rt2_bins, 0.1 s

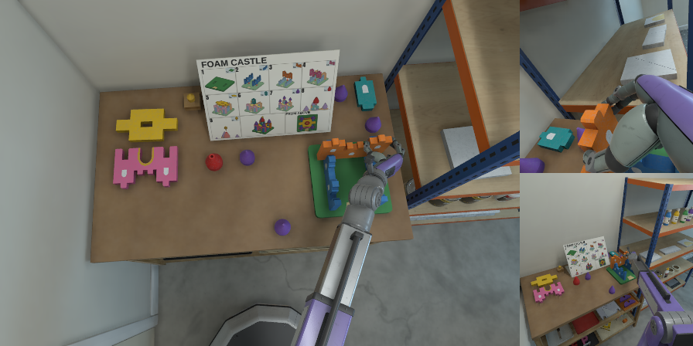R 587 -648 979, 80 -28 -53, -35 -94 -3, 62, tips 15 8 122, 24 85 123, 6 84 123, -8 29 64, -17 31 56. Base. Camera 395 -154 2004, 25 -12 -96, -44 -90 0

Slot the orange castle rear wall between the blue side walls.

0 128 128 123 128 128 128 128 128 128 128 128 128 128 128 128 128 128 128 128 128 128 128 128 128 128
